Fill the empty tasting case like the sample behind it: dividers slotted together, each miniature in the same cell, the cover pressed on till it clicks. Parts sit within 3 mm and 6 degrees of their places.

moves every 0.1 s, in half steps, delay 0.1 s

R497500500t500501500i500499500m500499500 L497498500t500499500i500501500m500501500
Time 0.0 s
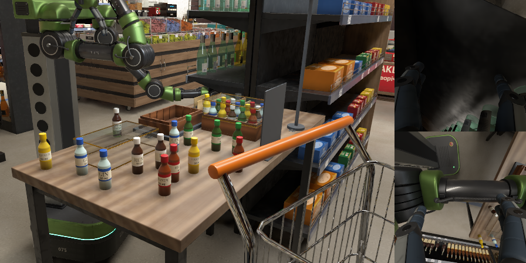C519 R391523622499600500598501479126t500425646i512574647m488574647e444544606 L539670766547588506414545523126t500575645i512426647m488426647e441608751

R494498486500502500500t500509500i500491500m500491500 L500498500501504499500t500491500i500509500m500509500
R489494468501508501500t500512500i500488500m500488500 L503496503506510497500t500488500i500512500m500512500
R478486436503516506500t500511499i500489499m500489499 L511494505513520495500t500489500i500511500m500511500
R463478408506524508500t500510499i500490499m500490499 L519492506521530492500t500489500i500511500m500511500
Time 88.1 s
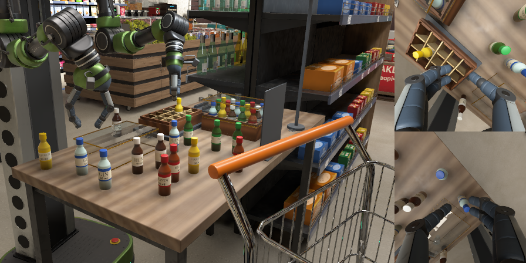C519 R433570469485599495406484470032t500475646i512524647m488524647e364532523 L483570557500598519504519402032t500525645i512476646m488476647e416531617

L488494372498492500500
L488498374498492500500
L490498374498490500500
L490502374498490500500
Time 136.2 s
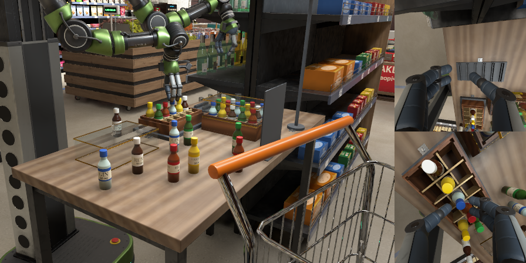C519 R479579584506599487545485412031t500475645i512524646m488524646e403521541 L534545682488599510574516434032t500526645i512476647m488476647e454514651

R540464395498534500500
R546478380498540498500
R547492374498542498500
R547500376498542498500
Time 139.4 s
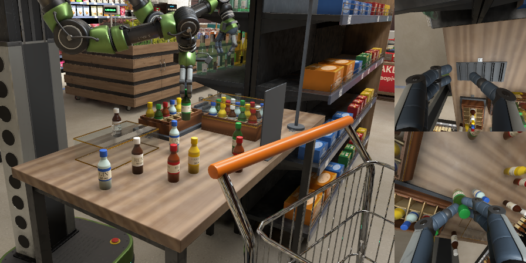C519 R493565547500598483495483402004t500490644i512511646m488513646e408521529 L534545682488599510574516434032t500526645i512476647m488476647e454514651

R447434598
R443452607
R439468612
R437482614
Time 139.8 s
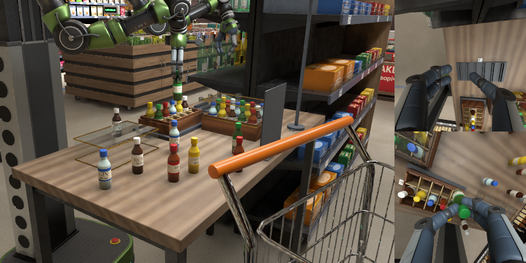C519 R484553564499598482495482402004t500491644i512511645m488513646e404522534 L534545682488599510574516434032t500526645i512476647m488476647e454514651

R437496614
R441514609
R452548588
R464576562
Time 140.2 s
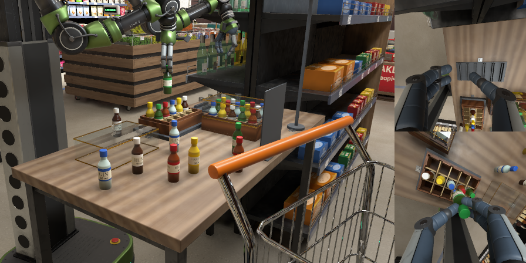C519 R474554585499598482495482402004t500491644i512511645m488513646e400523541 L534545682488599510574516434032t500526645i512476647m488476647e454514651

R478580533
R490564514
R494536503502500500500
R498516498
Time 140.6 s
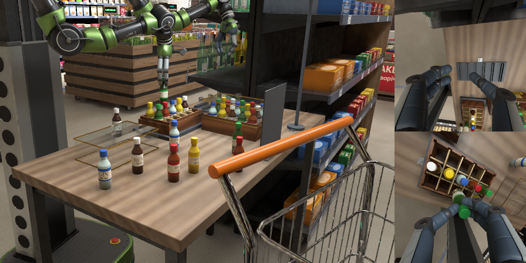C519 R471567591499598482495482402004t500491644i512511645m488513646e396524542 L534545682488599510574516434032t500526645i512476647m488476647e454514651

R498502498
hold
hold
R497510496504500499500
R497522496t500514494i500489495m500484493
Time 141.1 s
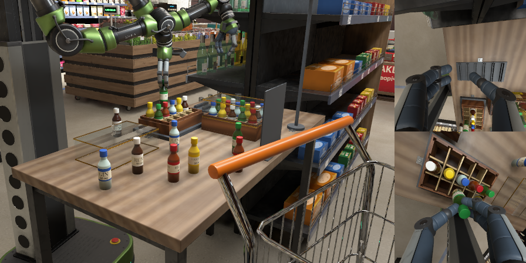C519 R471568591499598483495483402004t500491644i512511645m488513646e395525542 L534545682488599510574516434032t500526645i512476647m488476647e454514651

R495536497504500499500
R498544498
R496554499
R498560498
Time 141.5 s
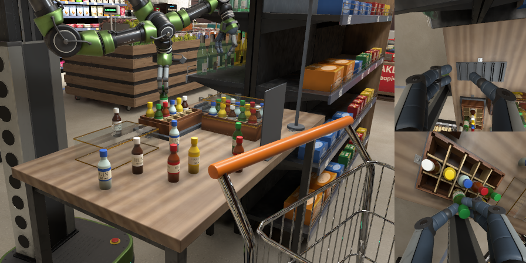C519 R471575591499599485495485401004t500490644i512511645m488513646e394525541 L534545682488599510574516434032t500526645i512476647m488476647e454514651

R496556499
R498546498
R498530498
R498516498
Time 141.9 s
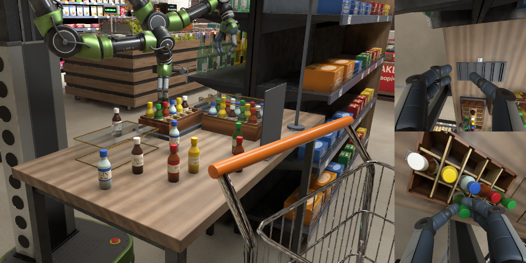C519 R471585591499599485495485401004t500490644i512511645m488513646e394525540 L534545682488599510574516434032t500526645i512476647m488476647e454514651

hold
hold
R496500501t500513494i500490496
hold
hold
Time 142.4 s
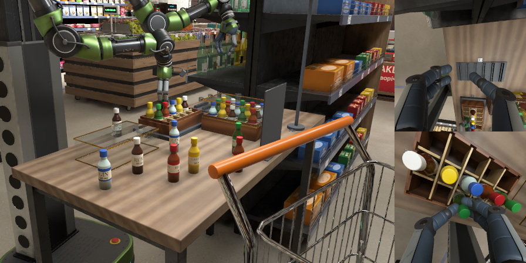C519 R471586591499599485495485401004t500490644i512511645m488513646e394525540 L534545682488599510574516434032t500526645i512476647m488476647e454514651

R498502498t500510496i500492497m500488495
R498504498t500503499i500497499m500496499
Rt500499500i500501500m500501500
Rt500498500i500502500m500502500
R498500498t500496500i500503500m500503500
R498494498t500495500i500504500m500504500
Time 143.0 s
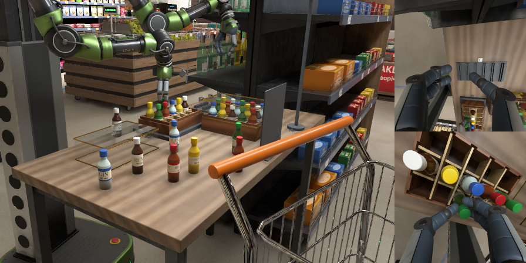C519 R471586591499599485495485401007t500489644i512512646m488515647e394525541 L534545682488599510574516434032t500526645i512476647m488476647e454514651

R498478498t500487501i500512501m500511500
R495460497i500510501m500508500
R495446495m500505500
R494442485500502500500m500501500
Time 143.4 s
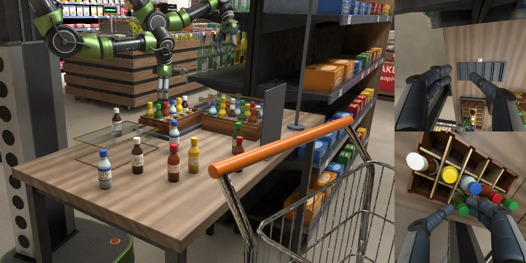C519 R471584591499599485495485401027t500478645i512521647m488523647e394525540 L534545682488599510574516434032t500526645i512476647m488476647e454514651

R490438455500508500500
R484438419500514500500
R478446390500518500500
R474460374498520500500
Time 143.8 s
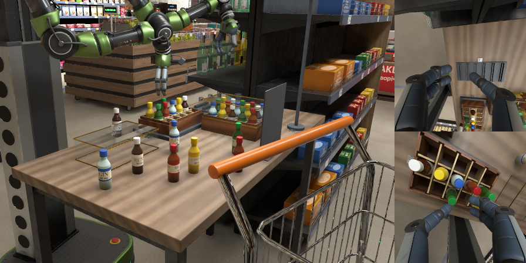C519 R469573584499599485491485401031t500475645i512524647m488524647e391527537 L534545682488599510574516434032t500526645i512476647m488476647e454514651

R473474368498522502500
R473482366498524502500
R475490366498524500500 L498498500
R475494364498522500500
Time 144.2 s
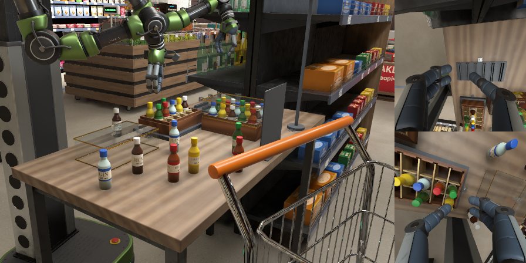C519 R465567561496599486479485403031t500475645i512524647m488524647e382530529 L534545681488599510574516434032t500526645i512476647m488476647e454514651

R473498365498522500500
R473500365498522500500
R473504365496522501500
R473506365496522501500
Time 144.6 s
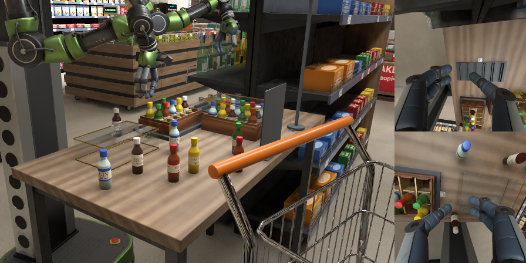C519 R461567537494599486465485407031t500475645i512524647m488524647e374531524 L534545682488599510574516434032t500526645i512476647m488476647e454514651

R475508364498524500500
R475510364498524500500
R475512364498522500500
R473514365496522501500
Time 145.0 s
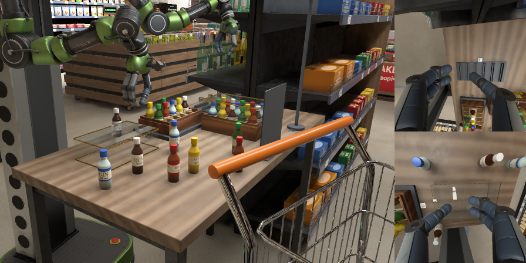C519 R456568513492599487452485413031t500475645i512524647m488524647e370532522 L534545682488599510574516434032t500526645i512476647m488476647e454514651

R473516365496522501500
R475516364498522500500
R475518364498522500500
R475522366498522500500
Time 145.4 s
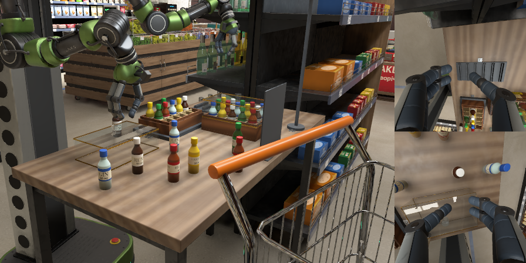C519 R452571490490599487441484421031t500475645i512524647m488524647e371532520 L534545682488599510574516434032t500526645i512476647m488476647e454514651

R475526368498522500500
R476530374498520500500
R480530400498516500500
R484530432498512500500
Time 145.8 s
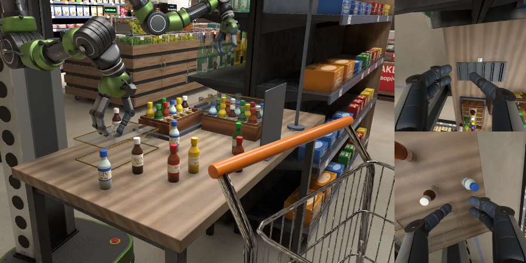C519 R448575466488599489431484430031t500475645i512524647m488524647e376531514 L534545682488599510574516434032t500526645i512476647m488476647e454514651

R491520465
hold
R497502496498500500500
R498500500
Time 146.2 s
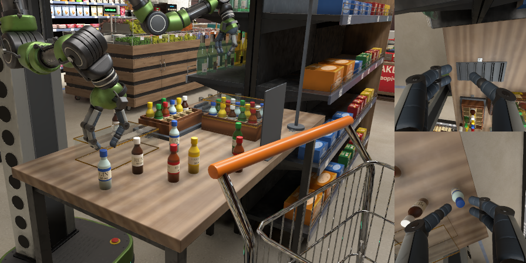C519 R446579457487599489427483433031t500475645i512524647m488524647e377530511 L534545681488599510574516434032t500526645i512476647m488476647e454514651

hold
hold
hold
hold
R498500500
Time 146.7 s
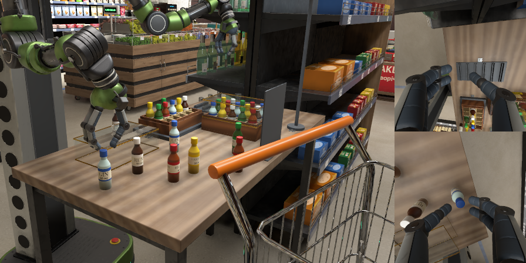C519 R446579458487598488427483433031t500475645i512524647m488524647e377530511 L534545682488599510574516434032t500526645i512476647m488476647e454514651

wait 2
R498524500t500504500i500495500m500495500
R498546500
R496552501t500504500i500495500m500495500
R496540501t500504500i500495500m500495500
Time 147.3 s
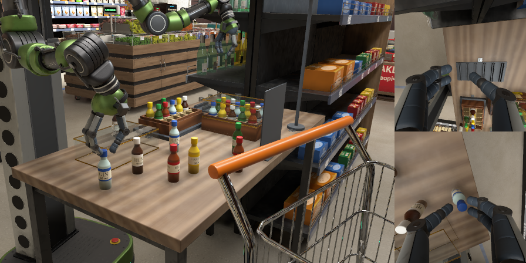C519 R446584458487598488428483433024t500478645i512520647m488520647e377530511 L534545682488599510574516434032t500526645i512476647m488476647e454514651

Rt500504500i500495500m500495500
R498508500t500504500i500495500m500495500
Rt500504500i500495500m500495500
Rt500504501i500495500m500495500
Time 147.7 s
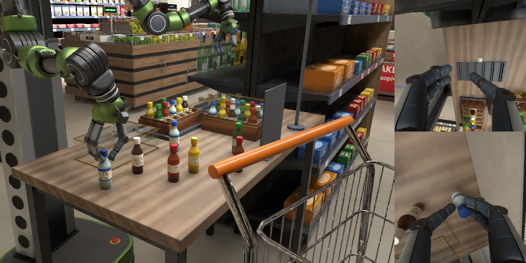C519 R446588458487598488427483433014t500483645i512514647m488515647e377530511 L534545682488599510574516434032t500526645i512476647m488476647e454514651

Rt500504501i500496500m500495500
R498496498t500504500
R498480498t500506497i500495498m500495498
R498456502t500512493i500490495m500490495
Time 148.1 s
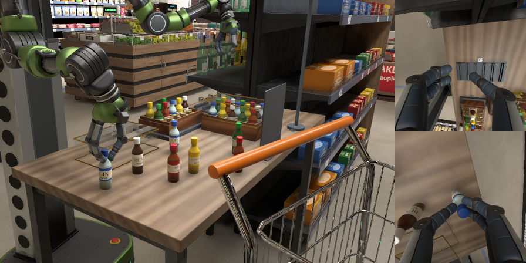C519 R446587458487598488428483433007t500487646i512511647m488511647e377530511 L534545682488599510574516434032t500526645i512476647m488476647e454514651

R502422512i500490495
R506396527t500510496i500490496m500490496
R514388553t500513495i500488495m500488495
R521396576t500515493i500486494m500486494
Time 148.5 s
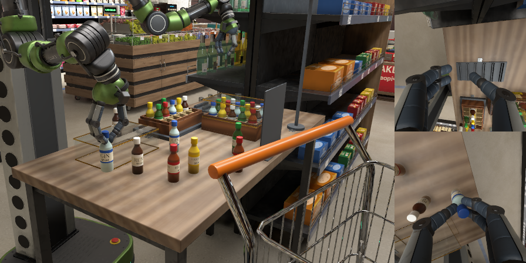C519 R447574461487598488427483433005t500488644i512510646m488510646e377530512 L534545681488599510574516434032t500526645i512476647m488476647e454514651

R528418599
R532438613
R536458624t500514494
R536470628
